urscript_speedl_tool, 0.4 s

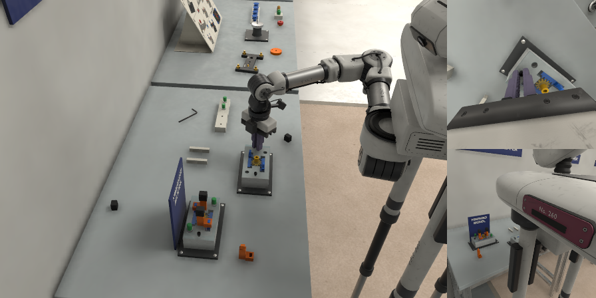R 114 884 1068, 1 100 0, 69 -1 -73, 9. Base. Camera 952, 0 64 76, 100 0 0

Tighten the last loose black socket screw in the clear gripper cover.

speedl(in_tool([0.001, 0.001, 0.000, 0.01, 0.01, 0.33]), a=5)
rq_move(200)
set_base([0.000, 0.000, 0.000])
